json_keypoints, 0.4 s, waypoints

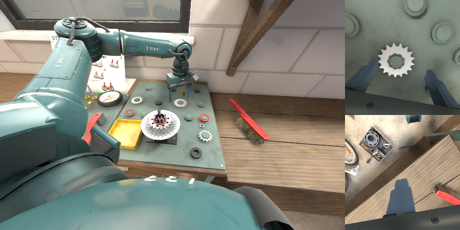R 361 -268 194, 0 0 -100, 0 100 0, 0. L 501 272 53, -1 0 -100, -83 55 1, 82. Base. Head 33 45. Camera 98 45 392, 59 39 -71, 55 -84 0
{"right": {"points": [360.9, -267.8, 314.2, 361.0, -277.7, 194.2, 360.9, -257.7, 194.2]}, "left": {"points": [502.2, 271.6, 173.1, 458.6, 300.2, 53.6, 543.3, 244.1, 52.5]}, "base": [0.0, 0.0, 0.000], "head": [0.580, 0.786]}

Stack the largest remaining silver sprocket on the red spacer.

{"right": {"points": [360.6, -267.8, 314.4, 360.7, -277.7, 194.4, 360.6, -257.7, 194.4]}, "left": {"points": [512.3, 266.3, 149.8, 469.6, 294.9, 30.1, 554.3, 238.7, 29.6]}, "base": [-0.1, 0.0, 0.000], "head": [0.577, 0.786]}
